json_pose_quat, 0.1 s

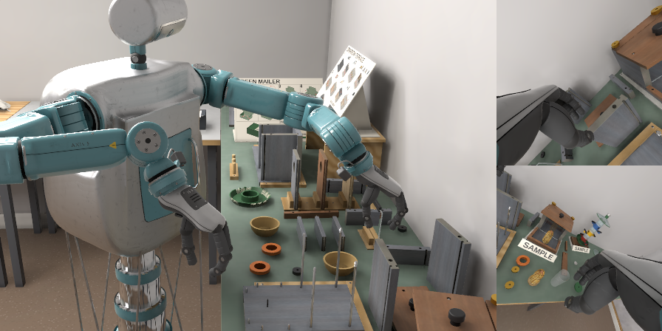R 462 -311 304, 0 0 -100, 100 1 0, 35, tips 15 21 125, 22 72 125, 4 72 125. L 628 129 237, -1 0 -100, -87 -50 0, 35, tips 15 -22 125, 21 -72 125, 4 -72 125. Base. Camera 937 -950 788, -49 80 -36, 85 53 2
{"right": {"position": [0.462, -0.311, 0.304], "rotation": [0.002, 0.704, 0.710, -0.001], "gripper": 0.035, "thumb": [0.015, 0.021, 0.125], "index": [0.022, 0.072, 0.125], "middle": [0.004, 0.072, 0.125]}, "left": {"position": [0.628, 0.129, 0.237], "rotation": [0.000, 0.866, -0.499, -0.004], "gripper": 0.035, "thumb": [0.015, -0.022, 0.125], "index": [0.021, -0.072, 0.125], "middle": [0.004, -0.072, 0.125]}, "base": [0.000, 0.000, 0.000]}

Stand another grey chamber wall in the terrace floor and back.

{"right": {"gripper": 0.036, "thumb": [0.015, 0.022, 0.125]}, "left": {"position": [0.648, 0.110, 0.231], "rotation": [-0.001, 0.881, -0.473, 0.000]}}
